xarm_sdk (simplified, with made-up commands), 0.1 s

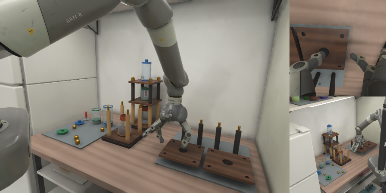R 665 46 74, -1 0 -100, -46 89 0, 78, tips 0 -51 176, 30 125 157, 0 50 178, -30 125 157. Base. Camera 187 -419 417, 56 80 -21, 82 -57 2
arm.set_servo_cartesian([664.7, 45.5, 73.7, -179.9, -0.4, -152.7])
arm.set_gripper_position(433)
arm.move_thumb(0.0, -51.3, 175.6)
arm.move_index(30.3, 124.6, 156.9)
arm.move_middle(0.0, 49.6, 177.8)
arm.move_ring(-30.3, 125.0, 156.6)
base.move(0.0, 0.0, 0.0)

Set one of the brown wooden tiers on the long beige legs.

arm.set_servo_cartesian([664.8, 46.0, 55.7, -179.9, -0.2, -152.6])
arm.set_gripper_position(384)
arm.move_thumb(0.0, -46.5, 175.6)
arm.move_index(30.3, 123.8, 157.8)
arm.move_middle(0.0, 44.6, 177.8)
arm.move_ring(-30.3, 125.4, 156.8)
